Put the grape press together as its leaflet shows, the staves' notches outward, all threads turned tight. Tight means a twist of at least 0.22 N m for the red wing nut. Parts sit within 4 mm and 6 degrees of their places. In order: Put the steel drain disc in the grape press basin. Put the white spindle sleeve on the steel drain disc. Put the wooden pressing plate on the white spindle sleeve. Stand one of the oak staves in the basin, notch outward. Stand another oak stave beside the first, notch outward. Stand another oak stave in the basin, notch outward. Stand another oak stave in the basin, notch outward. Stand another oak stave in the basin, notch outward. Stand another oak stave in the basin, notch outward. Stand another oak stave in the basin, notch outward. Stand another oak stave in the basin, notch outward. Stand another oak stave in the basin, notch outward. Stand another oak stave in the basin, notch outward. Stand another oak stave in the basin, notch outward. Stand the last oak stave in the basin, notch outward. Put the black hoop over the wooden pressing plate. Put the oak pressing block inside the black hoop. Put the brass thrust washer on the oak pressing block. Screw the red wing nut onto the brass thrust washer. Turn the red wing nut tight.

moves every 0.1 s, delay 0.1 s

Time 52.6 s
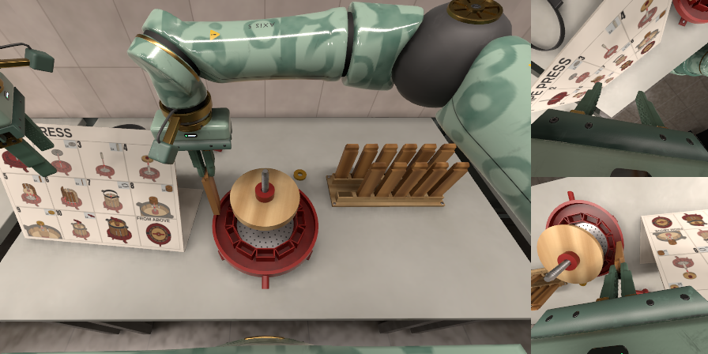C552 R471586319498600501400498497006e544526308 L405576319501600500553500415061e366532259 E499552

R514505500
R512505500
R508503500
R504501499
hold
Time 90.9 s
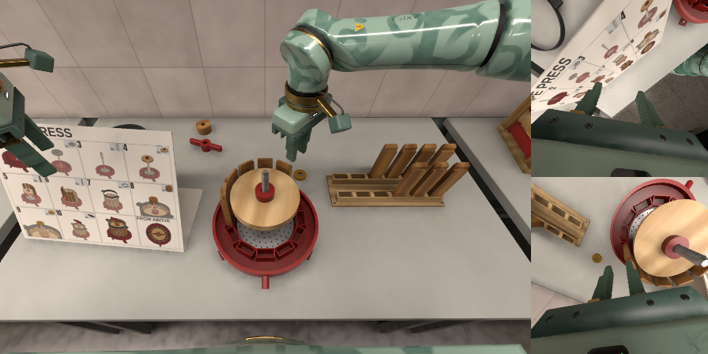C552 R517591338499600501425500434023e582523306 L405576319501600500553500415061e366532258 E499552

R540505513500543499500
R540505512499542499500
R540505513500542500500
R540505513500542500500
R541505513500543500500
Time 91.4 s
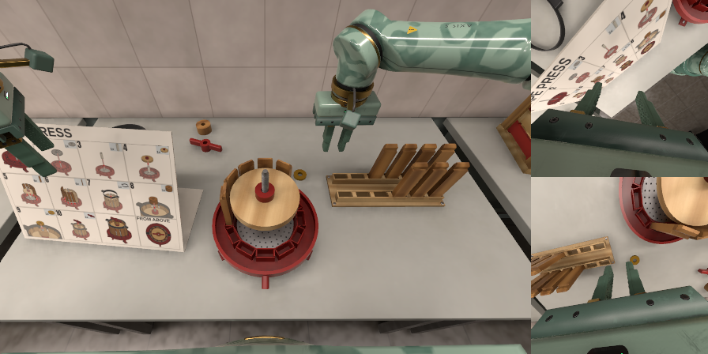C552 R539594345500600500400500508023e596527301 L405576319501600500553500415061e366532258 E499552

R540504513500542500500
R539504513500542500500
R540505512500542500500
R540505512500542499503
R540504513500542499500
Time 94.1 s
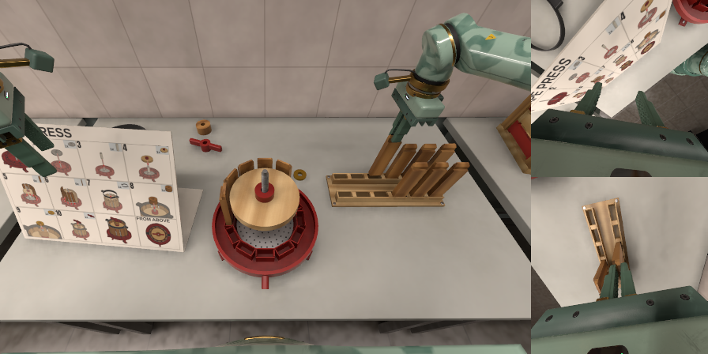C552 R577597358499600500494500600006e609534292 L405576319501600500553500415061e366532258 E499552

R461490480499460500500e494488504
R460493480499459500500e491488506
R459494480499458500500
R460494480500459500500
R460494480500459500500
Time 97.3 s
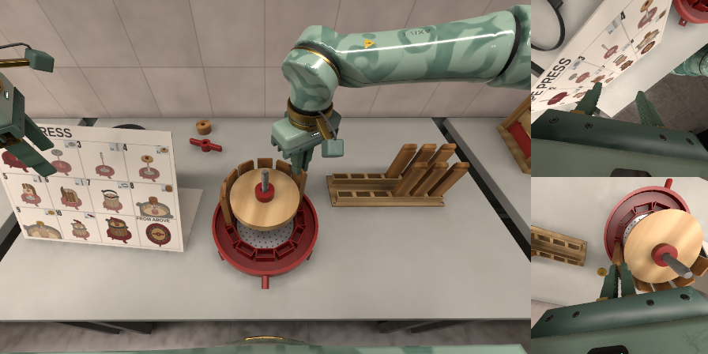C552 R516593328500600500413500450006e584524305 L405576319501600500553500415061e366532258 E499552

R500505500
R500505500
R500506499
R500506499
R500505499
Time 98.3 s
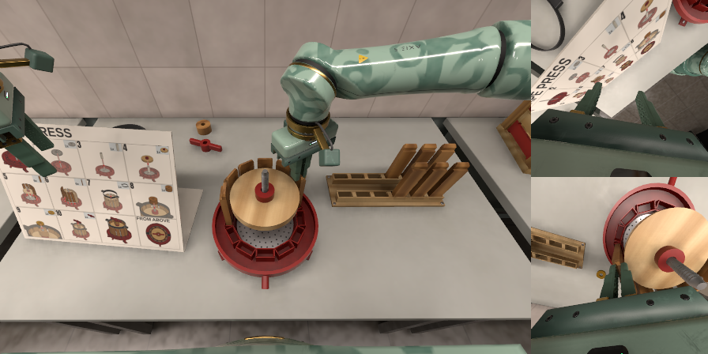C552 R516597328501600500413501450006e584527306 L405576319501600500553500415061e366532258 E499552

R500500500499500500517
hold
hold
hold
R500495499
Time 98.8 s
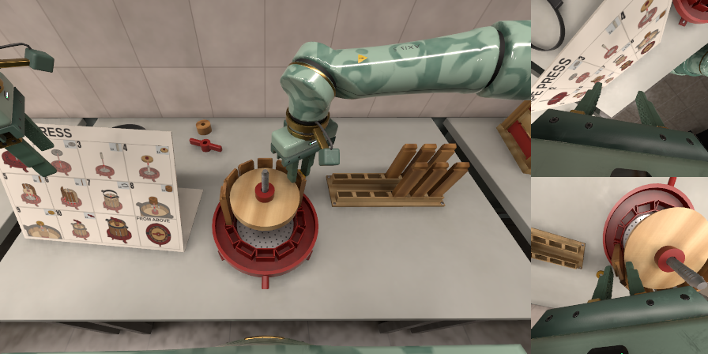C552 R516597328501600499413500450023e584527306 L405576319501600500553500415061e366532258 E499552

R500487499
R508483501500497500500
R521485504500492500500
R537492507500486500500
R551500510500480500500
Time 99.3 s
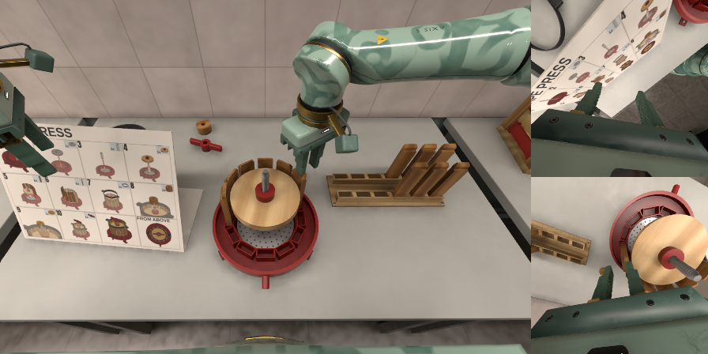C552 R522591329501600500418500443023e587523304 L405576319501600500553500415061e366532258 E499552

R558505511500477500500
R561507512500476500500
R560507511500476500500
R561507511499476500500
R561507512499476500500
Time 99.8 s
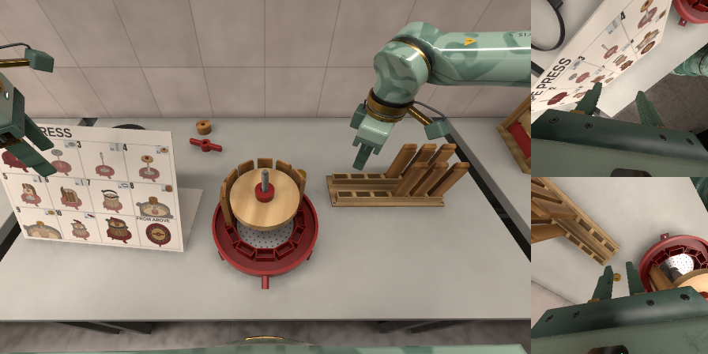C552 R553594335500600500449500414023e608523292 L405576319501600500553500415061e366532258 E499552

R560507512500476500500
R559506512500476500503
R557506511500477500500
R548508509500480499500
R534512507501486499500
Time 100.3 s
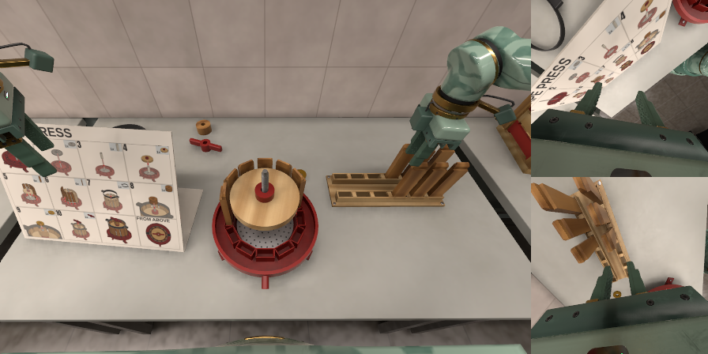C552 R585598342499600500489500401026e620525281 L405576319501600500553500415061e366532258 E499552

R519515504500492499500
R507515501500497500500
R501514500
R500513500
R500509500500500499473
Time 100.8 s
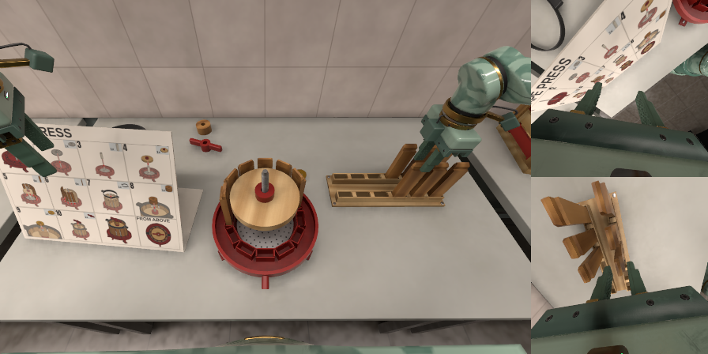C552 R592606343499600500499500400026e621529280 L405576319501600500553500415061e366532258 E499552

hold
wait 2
R500500500
hold
hold
R500491500
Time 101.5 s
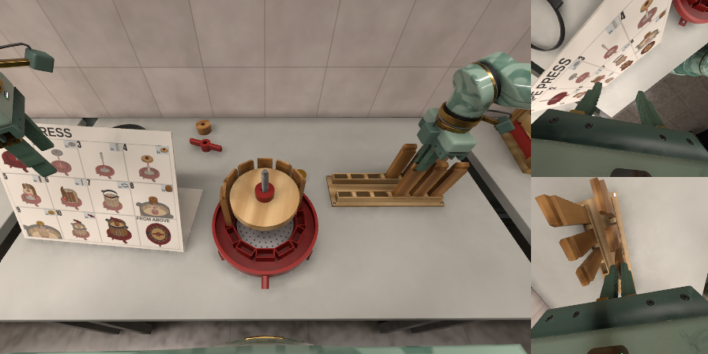C552 R592608343500600500499500400006e621529281 L405576319501600500553500415061e366532259 E499552

R499481499
R495469496500501500500
R487464491500503500500e502482493
R470472481500507500500e501485495
R454484470500511500500e500489497
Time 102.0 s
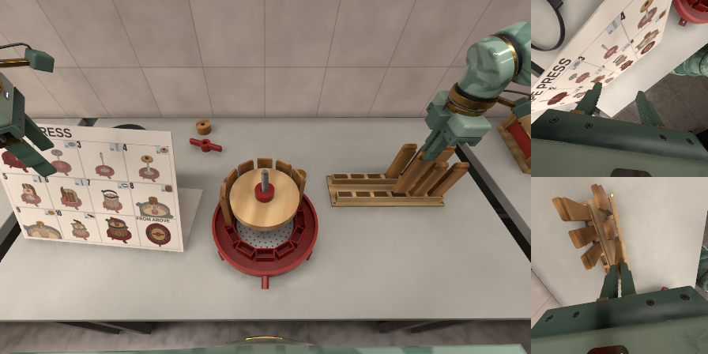C552 R588595341500600500496500400006e622524278 L405576319501600500553500415061e366532258 E499552

R446491464500514500500
R444493462499515501500
R444494463499514501500
R443495462499514501500
R442495462499514500500
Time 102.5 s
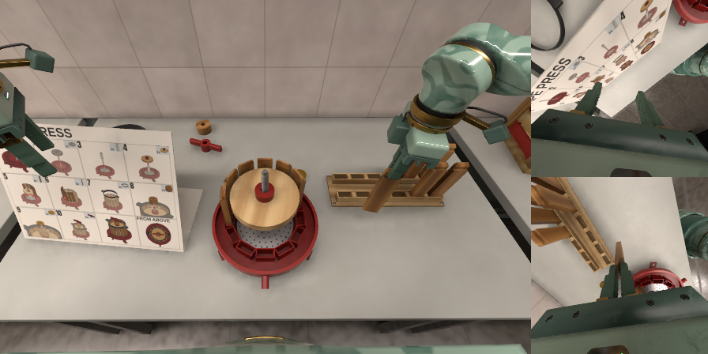C552 R559590322500600500471500404006e619521281 L405576319501600500553500415061e366532259 E499552

R443494462499514500500
R443494462500514501500
R443495462500515501500
R442495463499515501500
R441494464499514501500e445500530
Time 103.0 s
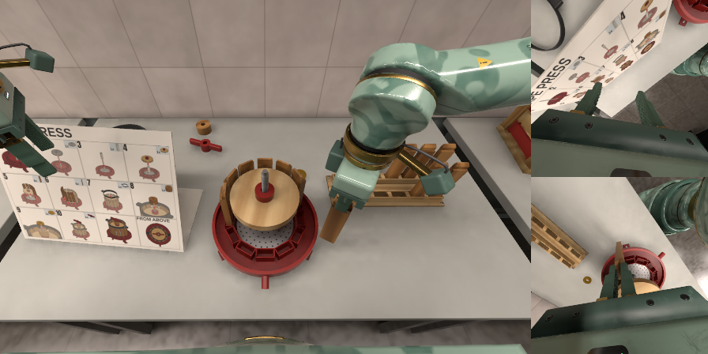C552 R530587302501600500447500415006e603519295 L405576319501600500553500415061e366532259 E499552

R439495468499515501500e439500527
R437495474500515501500
R434496485500515501500
R433498498499515501500
R436500514499515502500
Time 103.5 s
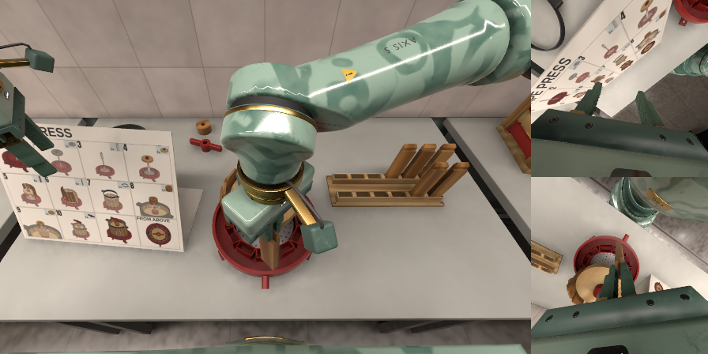C552 R497585289501600499426500432006e570519308 L405576319501600500553500415061e366532259 E499552

R445501526500515502500
R462502533500512501500
R479502533501509501500
R495504524501505501500
R506506514
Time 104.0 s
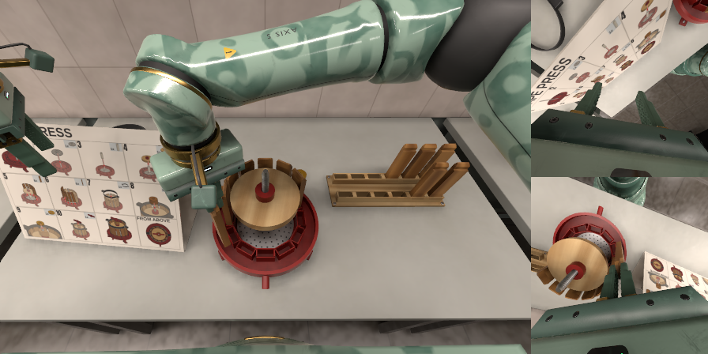C552 R476586303500600498414499450006e549521308 L405576319501600500553500415061e366532258 E499552

R511506508
R510505505
R506503503
R503501502
hold
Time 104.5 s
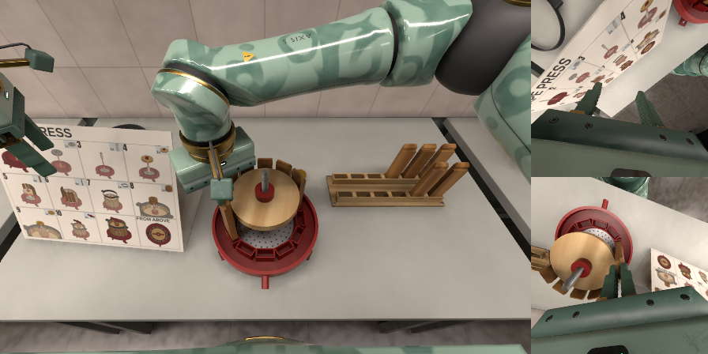C552 R480588307499600499413498450006e553523309 L405576319501600500553500415061e366532258 E499552

hold
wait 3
R500501499
R500503499500501501500
R500505499
R500505500
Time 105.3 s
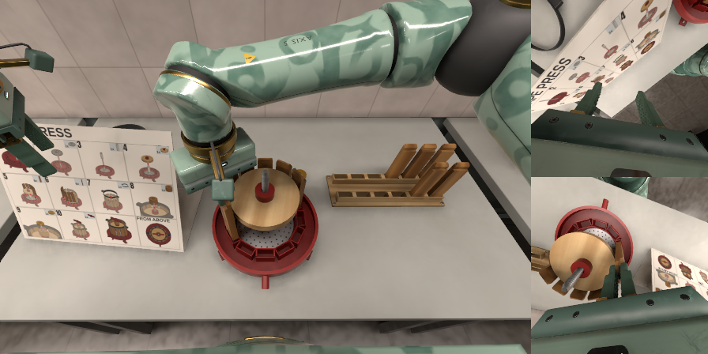C552 R480589307499600498413498451006e553524309 L405576319501600500553500415061e366532258 E499552

R500505500
R500505499
R500506499
R500506499
R500506500
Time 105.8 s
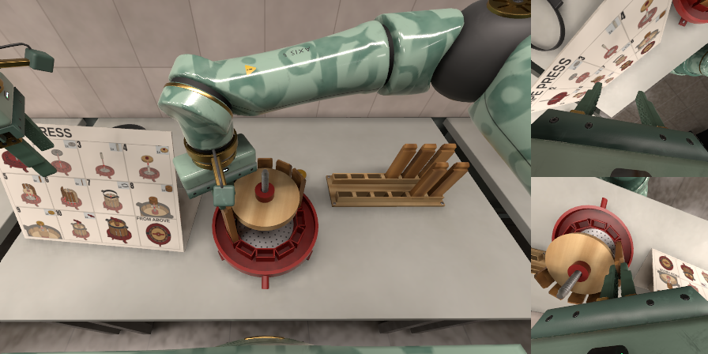C552 R480592307499600499413498451006e553525309 L405576319501600500553500415061e366532258 E499552

R500505499
R500505499
R500505499
R500505500
R500505500
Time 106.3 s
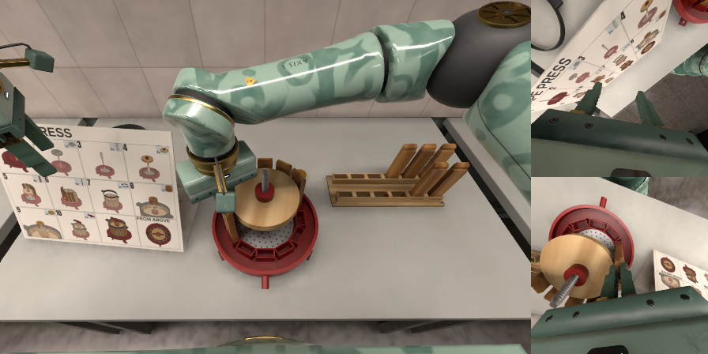C552 R480595307499600499413498451006e553527309 L405576319501600500553500415061e366532258 E499552

R500504499
R500502499
hold
hold
R500500500500500500517
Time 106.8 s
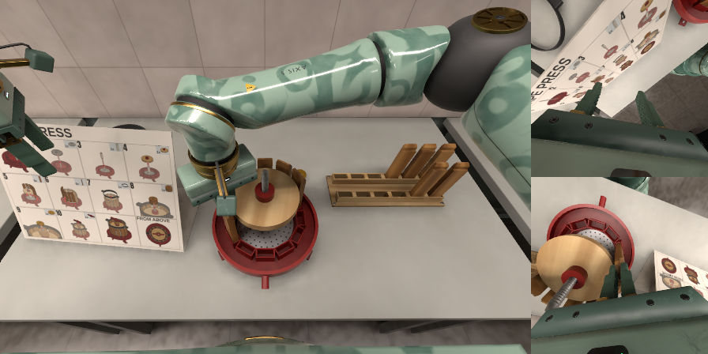C552 R480597307498600499413498451006e553528309 L405576319501600500553500415061e366532259 E499552

hold
hold
hold
R501495499
R501486499
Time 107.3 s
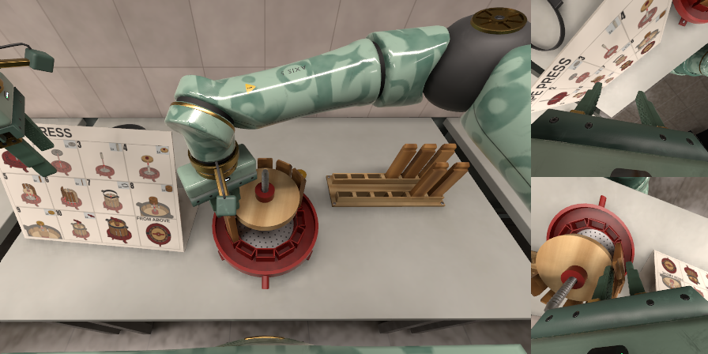C552 R480597307499600499413498451023e553528309 L405576319501600500553500415061e366532258 E499552

R504476501500499500500
R510466504500496500500
R519457509500493500500
R527450512500490500500
R537451516500488499500
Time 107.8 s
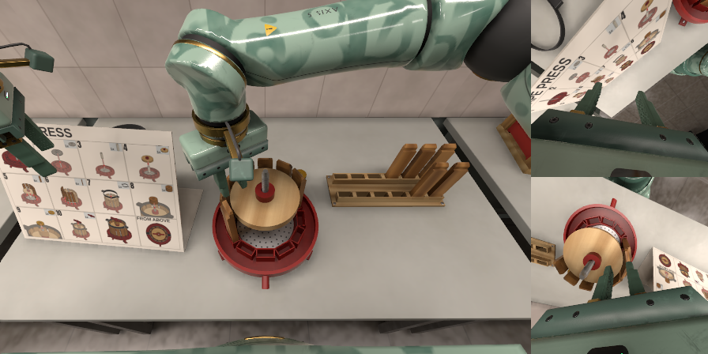C552 R486580310498600499417498444023e558519308 L405576319501600500553500415061e366532258 E499552

R545458519500487499500
R551470523500486499503
R557480526500486499500
R559490527500487499500
R561496527499487499500
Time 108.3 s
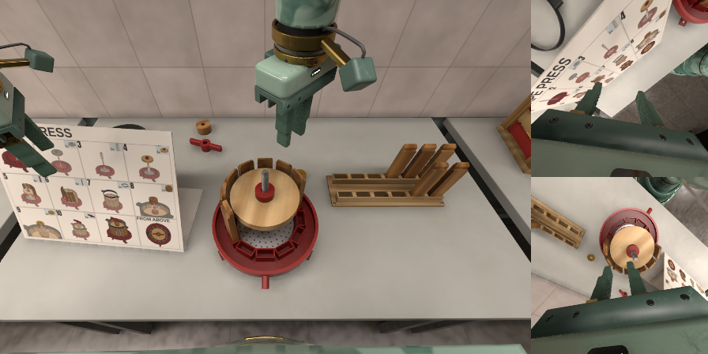C552 R512563322499600500433499426026e580506302 L405576319501600500553500415061e366532258 E499552

R561500527500487500500
R561501527500488500500
R560501527500488499500
R561501528500488499500
R561502528500487499500
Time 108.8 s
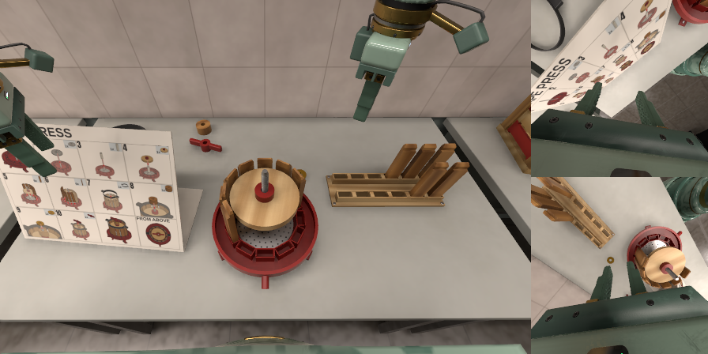C552 R544562337498600499452499412026e601507292 L405576319501600500553500415061e366532258 E499552

R560505528501487499500
R559512527501487499500
R557523526500486499500
R551535523500486499500
R542547519501486499500
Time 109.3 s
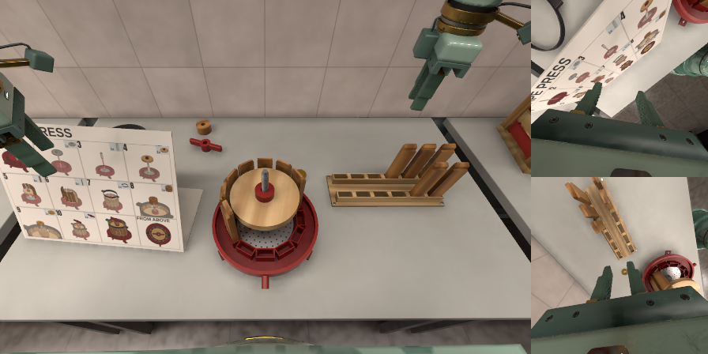C552 R575569351498600499475499403026e610512287 L405576319501600500553500415061e366532259 E499552

R535554516501487499500
R529556513501488500500
R523552510501489500500
R516544507501492499500
R509534504500496499500
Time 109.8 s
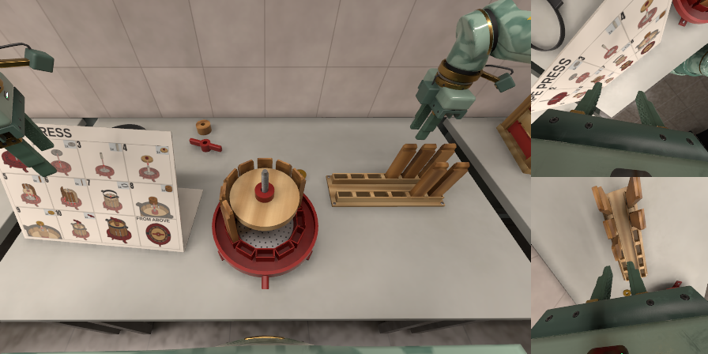C552 R590596358498600500497500400026e612525289 L405576319501600500553500415061e366532258 E499552

R504525501
R501519499
R500515499
R500510500501500500473
hold
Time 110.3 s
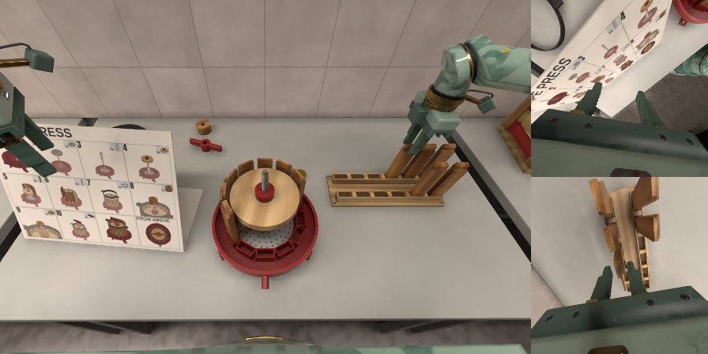C552 R592608359499600500499500400026e611532291 L405576319501600500553500415061e366532258 E499552

R500500499
hold
hold
hold
R500491500
R500481499
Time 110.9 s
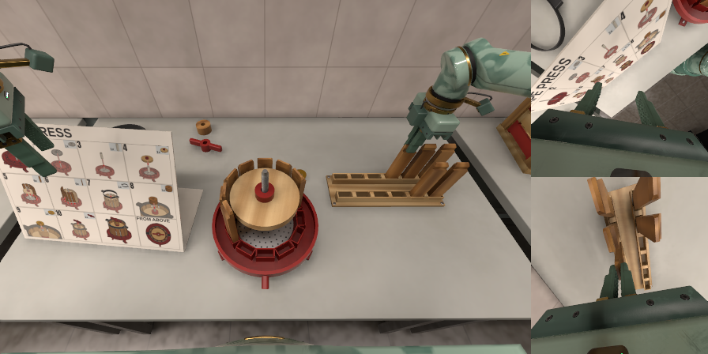C552 R592608359499600500499500400006e611533291 L405576319501600500553500415061e366532258 E499552

R496470496
R490465491500501500500
R475472479500503500500
R462484466499506500500
R454491459499507500500
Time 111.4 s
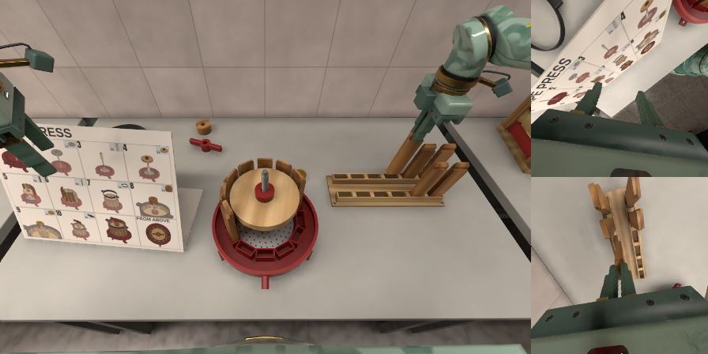C552 R587595355499600501497501400006e614525287 L405576319501600500553500415061e366532258 E499552

R451494457499507500500
R449495456499507501500
R450495457499507501500
R450495456499508501500
R451494456499508501500
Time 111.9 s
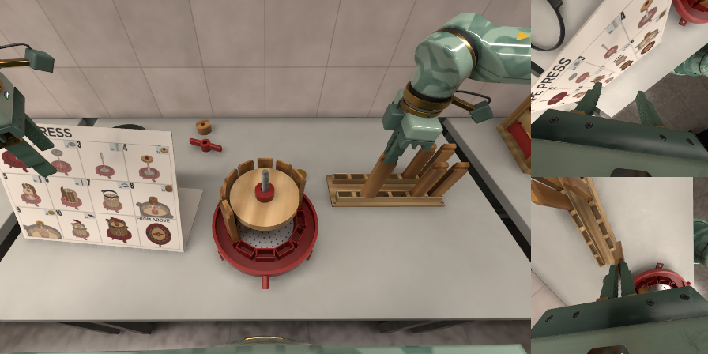C552 R561591332499600500484500401006e616523285 L405576319501600500553500415061e366532259 E499552

R449494456499507501500
R449495456499507500500e476494520
R449495456499507500500
R449495456500507501500
R449495457500507501500
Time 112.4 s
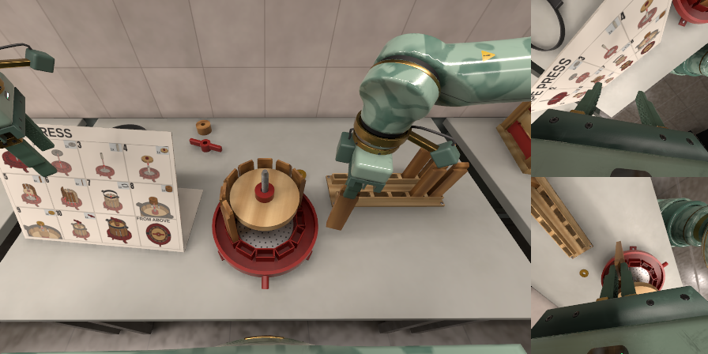C552 R535588309500600500471500404006e605520294 L405576319501600500553500415061e366532259 E499552

R448495460499508501500
R443496465499508501500
R440497473499507501500
R438499486499507501500
R441500500500507501500
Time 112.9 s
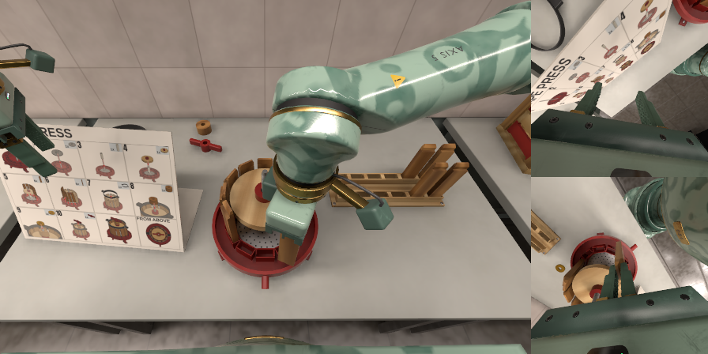C552 R506586290499600499458499409006e577521307 L405576319501600500553500415061e366532259 E499552

R454501512500506501500
R469502518500504502500
R487504518
R500506515500501501500
R506506512
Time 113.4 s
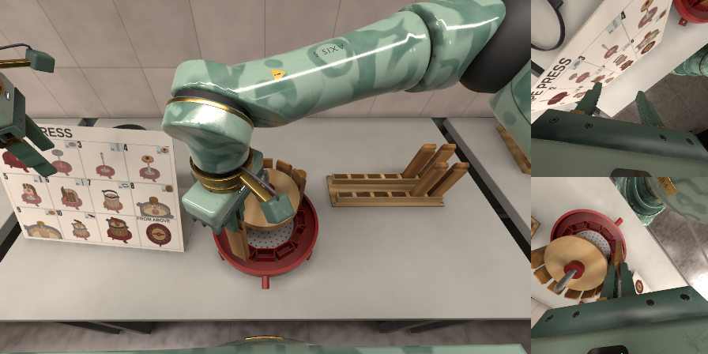C552 R486587295498600499450498413006e558523309 L405576319501600500553500415061e366532258 E499552

R505505509
R503503506
hold
hold
hold
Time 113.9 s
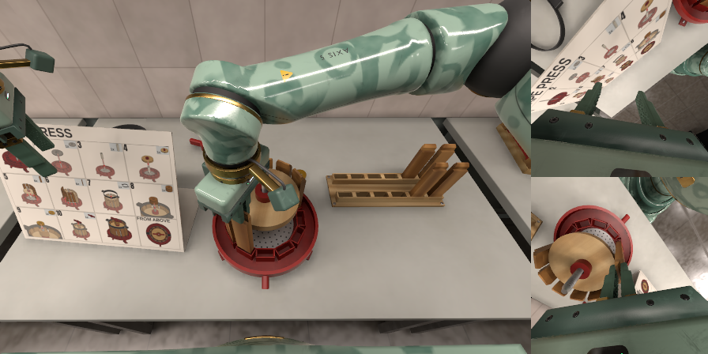C552 R488589299498600499450498414006e561524309 L405576319501600500553500415061e366532258 E499552

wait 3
R500501500
R500503500
R500505500501500500500
R500505500
R501505499
R501505499
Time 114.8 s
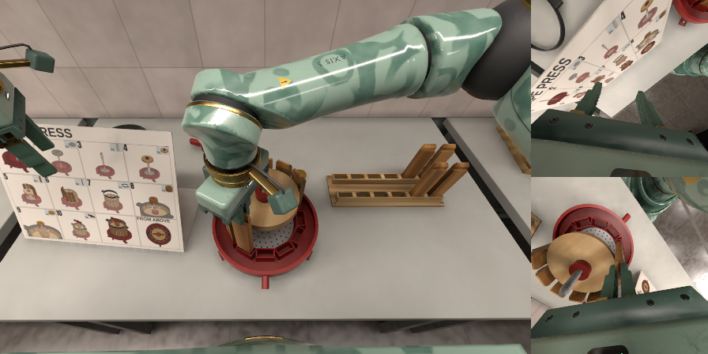C552 R488591299498600500450499414006e560525309 L405576319501600500553500415061e366532258 E499552

R500505500
R500505500
R500505500
R500505500
R500505500
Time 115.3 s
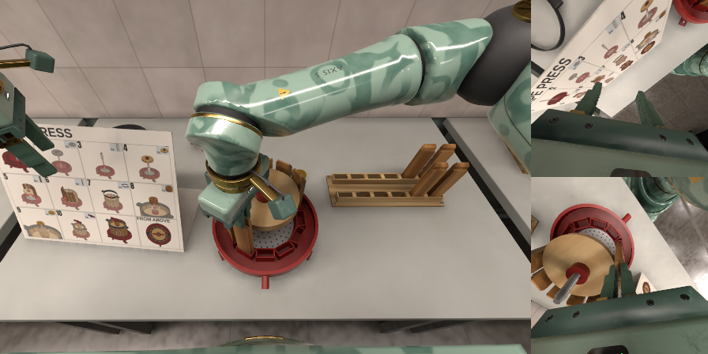C552 R488594299498600500450499414006e560527310 L405576319501600500553500415061e366532258 E499552

R500505500
R500505500
R500505499
R500503499
hold
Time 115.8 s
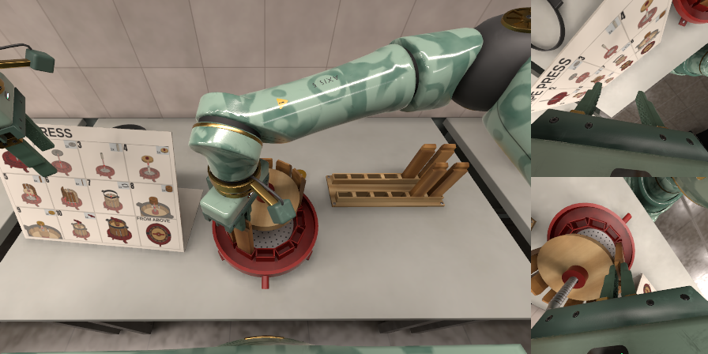C552 R488597299498600500450499414006e560529310 L405576319501600500553500415061e366532259 E499552

hold
R501500500500500500517
hold
hold
hold
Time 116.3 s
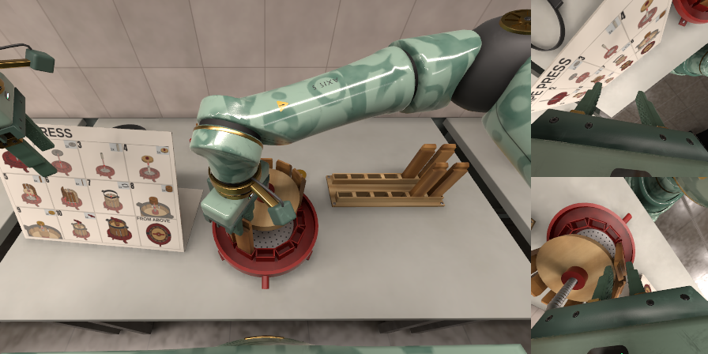C552 R488598299498600500450499414023e560529310 L405576319501600500553500415061e366532259 E499552

R500498500
R500491500
R502483500500499500500
R515483504500498500500
R530487511500496500500
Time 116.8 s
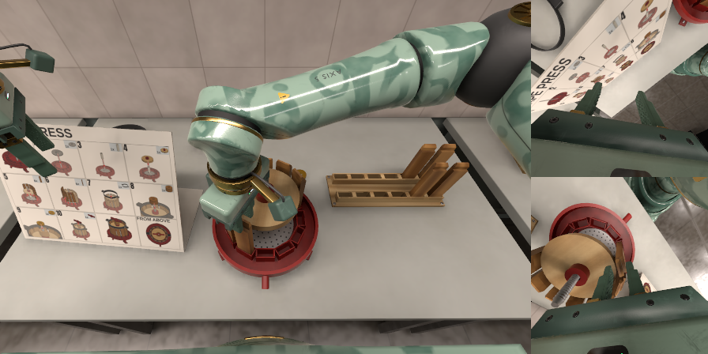C552 R488594300498600500450499413023e561527309 L405576319501600500553500415061e366532258 E499552

R546495517500494499500
R556501520500493499500
R560504521500493500500
R561504521500492500500
R560504522500492499500
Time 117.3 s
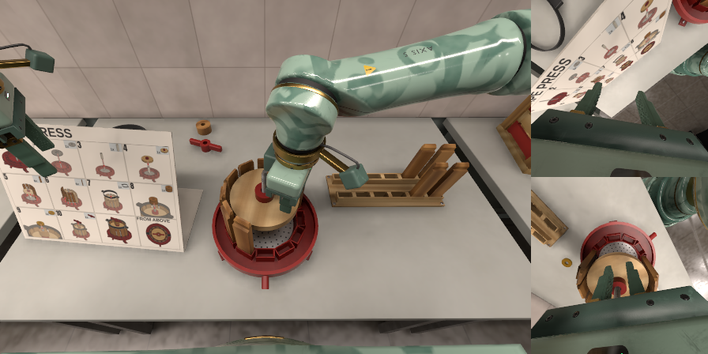C552 R513592309498600500460499409023e585523305 L405576319501600500553500415061e366532258 E499552

R560504522500492499500
R561504522500493499500
R561504523500493499500
R561505523500492499500
R561504523500492499500
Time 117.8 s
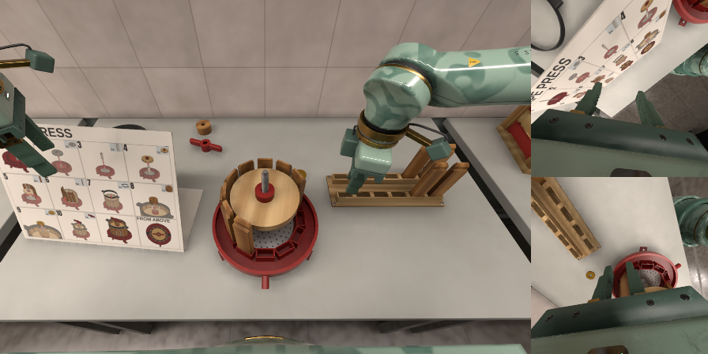C552 R545594321498600500473499404023e610523290 L405576319501600500553500415061e366532258 E499552

R561504523500492499500
R561505523500492499500
R561504523501492499500
R561504523501493499500
R559504522500493499500
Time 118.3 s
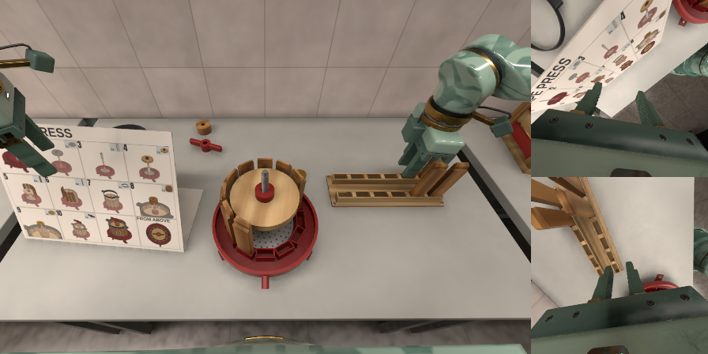C552 R578597334499600500488500401023e623525278 L405576319501600500553500415061e366532258 E499552

R556505521500493499503
R544508517501494499500
R532512512501496499500
R517515506
R505516503
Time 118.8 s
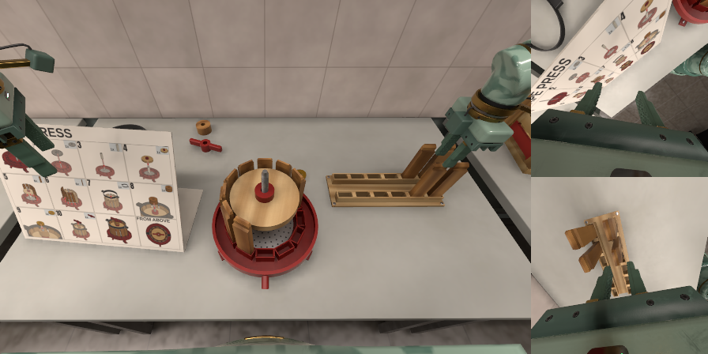C552 R604601343499600500499500400026e625528275 L405576319501600500553500415061e366532258 E499552

R500515501
R499512500500500499473
R500506499
hold
hold
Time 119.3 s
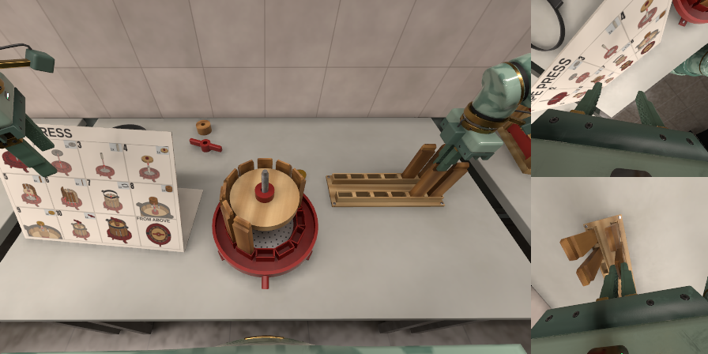C552 R605608344500600500500500400007e624531277 L405576319501600500553500415061e366532258 E499552

R500500500
hold
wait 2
R500491500
R499481499
R495470497
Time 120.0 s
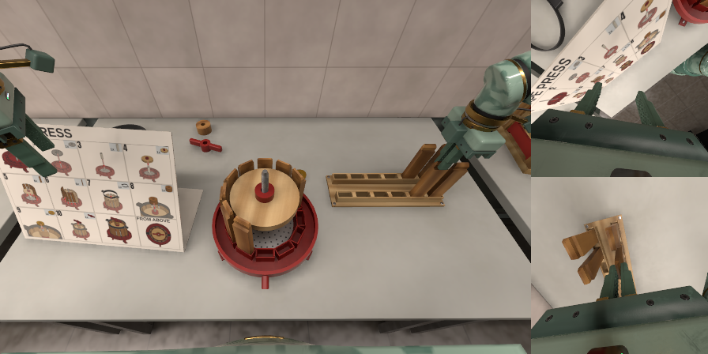C552 R605605344500600500499500400006e624530276 L405576319501600500553500415061e366532258 E499552

R488465493
R472472484e502485493
R456484475
R446492469
R442494467
